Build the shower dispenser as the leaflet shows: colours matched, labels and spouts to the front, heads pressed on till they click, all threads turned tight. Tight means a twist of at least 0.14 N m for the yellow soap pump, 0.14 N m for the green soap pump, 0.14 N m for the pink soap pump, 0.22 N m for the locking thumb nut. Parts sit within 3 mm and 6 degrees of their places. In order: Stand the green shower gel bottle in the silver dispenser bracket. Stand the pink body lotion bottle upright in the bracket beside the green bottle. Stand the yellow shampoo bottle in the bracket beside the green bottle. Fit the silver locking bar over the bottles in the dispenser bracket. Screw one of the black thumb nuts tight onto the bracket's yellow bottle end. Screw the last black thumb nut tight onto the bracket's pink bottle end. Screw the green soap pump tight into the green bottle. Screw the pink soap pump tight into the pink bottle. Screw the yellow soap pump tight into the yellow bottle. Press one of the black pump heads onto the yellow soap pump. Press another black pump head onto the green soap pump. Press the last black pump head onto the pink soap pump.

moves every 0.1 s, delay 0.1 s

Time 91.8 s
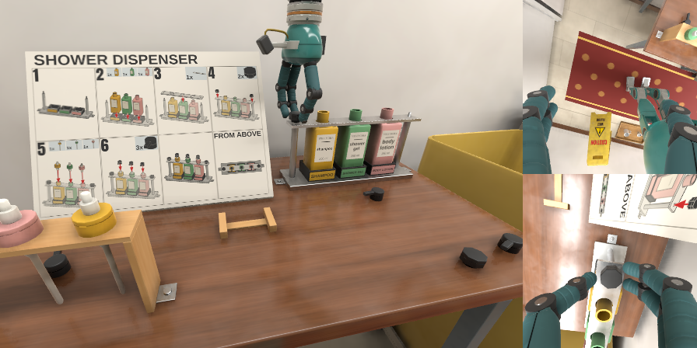C526 R515525370500600500459500591031t500475645i512524647m488524647e569463318 L387476238500600501589500545126t500575645i512426647m488426647e375452171 E473527

Rt500504500i500495500m500495500
hold
Rt500504500i500495500m500495500
Rt500504500i500495500m500495500
Rt500504500i500495500m500495500
Rt500501500i500499500m500499500
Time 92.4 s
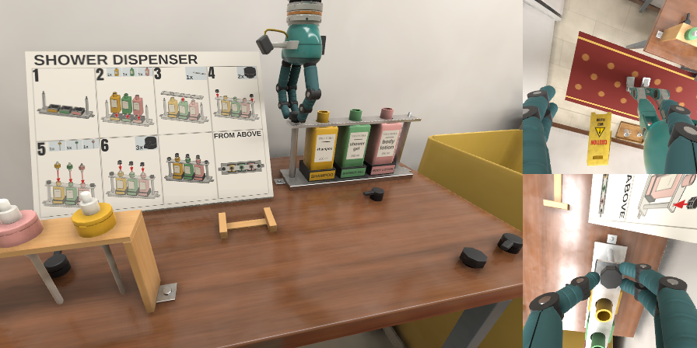C526 R515525370500600500459500591020t500480645i512518647m488518647e569463318 L387476238500600501589500545126t500575645i512426647m488426647e375452171 E473527

Rt500507498i500494498m500494498
R500500500t500513494i500489495m500489495
Rt500518492i500486494m500486494
hold
R500499500500507500500t500517493i500486495m500486495
R500499500500520500500
R500499500500534500500
